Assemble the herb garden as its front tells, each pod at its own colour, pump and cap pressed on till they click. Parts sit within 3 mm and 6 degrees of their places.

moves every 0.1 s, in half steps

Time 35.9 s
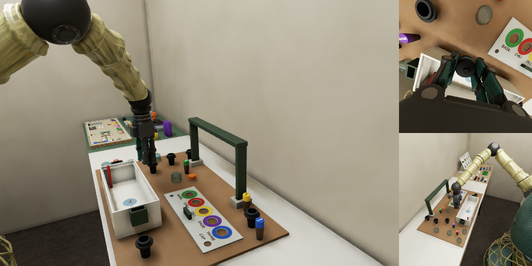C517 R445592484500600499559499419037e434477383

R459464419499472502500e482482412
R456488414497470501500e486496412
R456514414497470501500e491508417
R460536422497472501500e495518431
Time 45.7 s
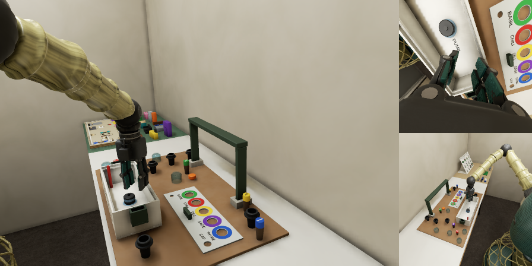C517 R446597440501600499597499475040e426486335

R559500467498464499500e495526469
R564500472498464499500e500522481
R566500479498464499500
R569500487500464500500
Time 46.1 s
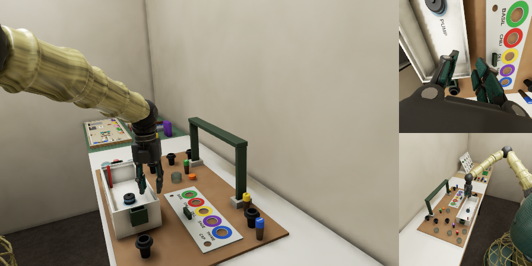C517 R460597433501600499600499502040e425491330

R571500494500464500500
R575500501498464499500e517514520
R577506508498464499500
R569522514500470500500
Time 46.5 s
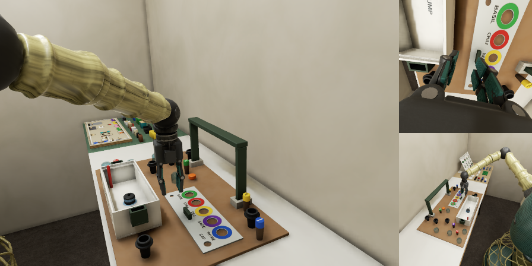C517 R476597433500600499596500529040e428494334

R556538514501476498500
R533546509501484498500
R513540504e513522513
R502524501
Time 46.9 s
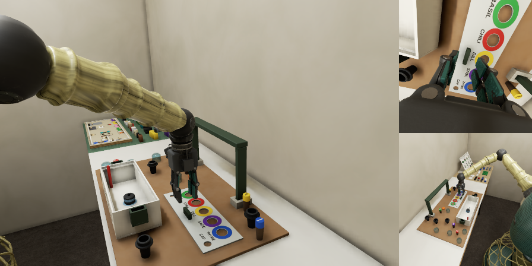C517 R485606434500600499591500540040e433498340

hold
hold
hold
R499520502
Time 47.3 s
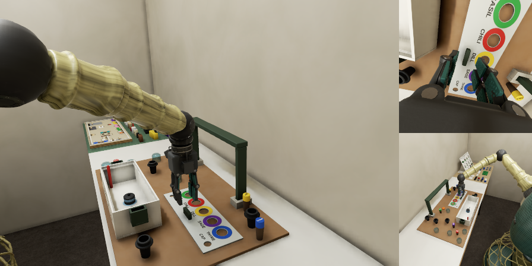C517 R485607434501600499592500540040e433499339

R500540500
R500550500500498500500
R499546502
R497538501e507520504
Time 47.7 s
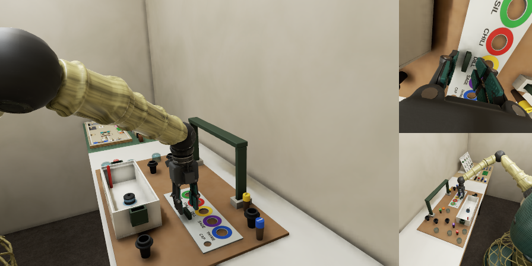C517 R485616434501600499591500541040e435502342

R499530502
R500522500
R500514500
hold
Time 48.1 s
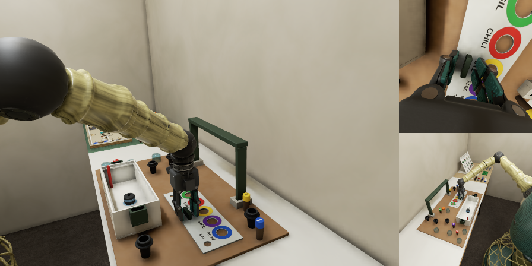C517 R485622434501600499591500541040e436504343

hold
R499498502503500499460
hold
R498500499500500500500
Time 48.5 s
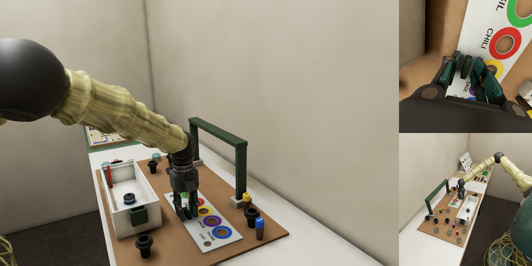C517 R485622434501600500591499541024e436505343

hold
hold
hold
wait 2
R499476502
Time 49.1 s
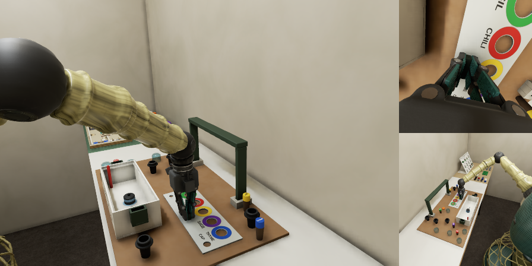C517 R485622434501600500591499541012e436505343

R497450503
R491422508e486472485
R479406512e483468482
R460406521e481458488
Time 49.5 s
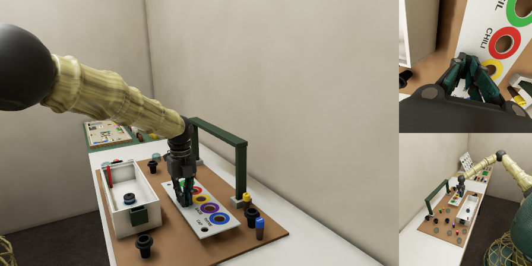C517 R483607436501600500591499541012e433499339

R442418530e483458494
R426436541e487462502
R416452546e492468512
R409466548e494470517
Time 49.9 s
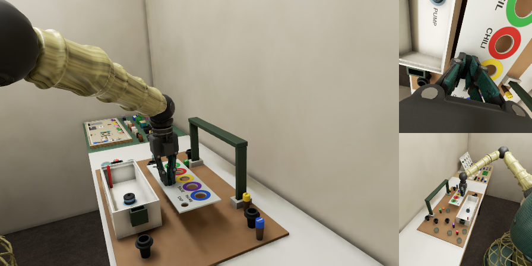C517 R468593444502600500591499541012e430490340

R406472550e497470522
R406474550e499470529
R408474550e498468531
R413476548e498470531
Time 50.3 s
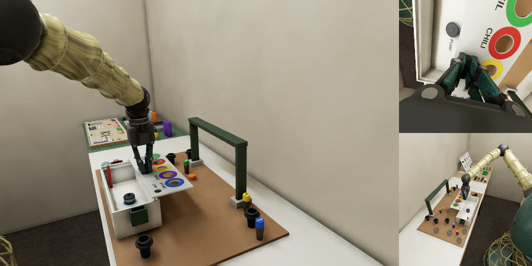C517 R448588454502600500591499541012e429484346

R421484542502500501500e500474534
R445504528e503488528
R470522515e508502521
R489522507e507508511
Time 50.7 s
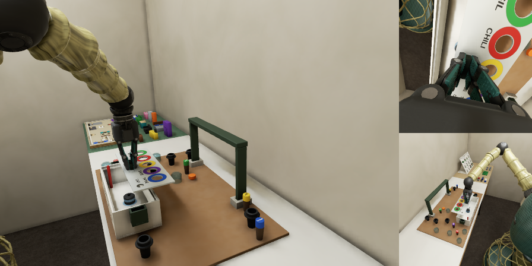C517 R436588460501600500591499541012e430481352

hold
hold
hold
hold
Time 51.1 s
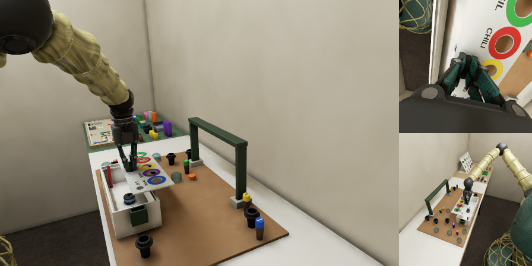C517 R436589461501600500591499541012e430481352

R483502494499500496500
R463506484500500494500
R446504478501498490500e490490486
R443504475501498490500
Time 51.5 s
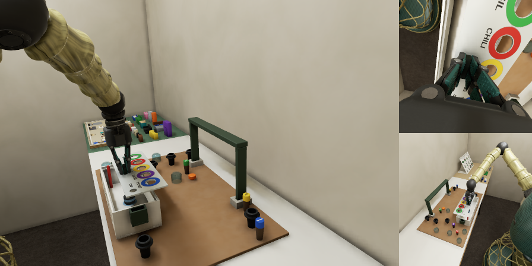C517 R429591458506600500591495541012e429479351

R454506479501500492500
R469510486501500496500
R485516495501500498500
R494518498
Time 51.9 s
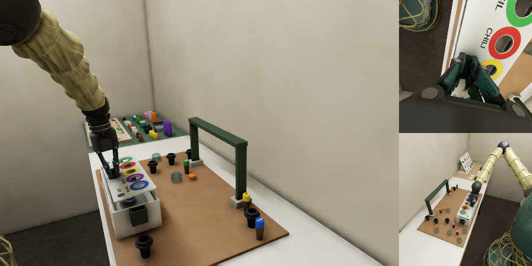C517 R422593455510600501591491541012e428478350

R500518500
R500514500
R500512500
R499508502e506510502
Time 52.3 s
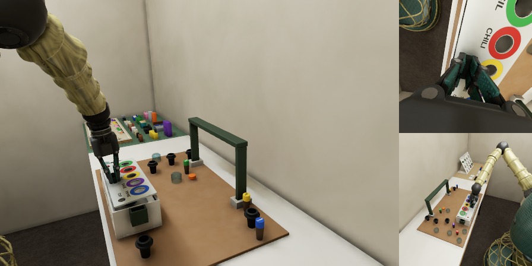C517 R422597454510600501591491541012e429479351

R499504504
R499502504503500499500
R497504501
R497504501504500501500
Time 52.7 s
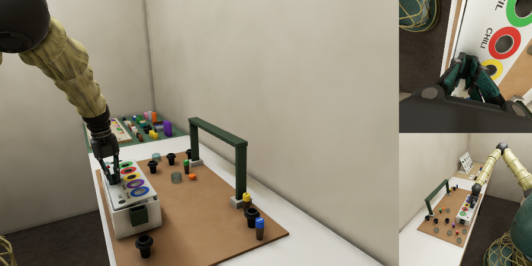C517 R422598455510599502591490541012e430481351

R497504501501500504500
R496502501499500504500
R497504501496500507500
R499506502495500509500
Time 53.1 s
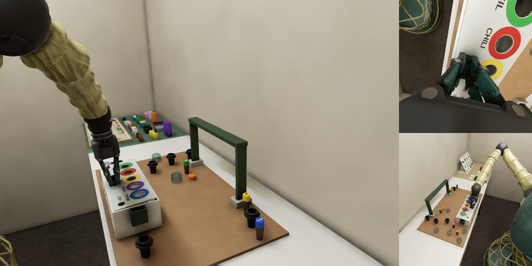C517 R422599455506600501591494541012e430482351

R501508503498500508500
R503506503499500504500
R501502503
hold
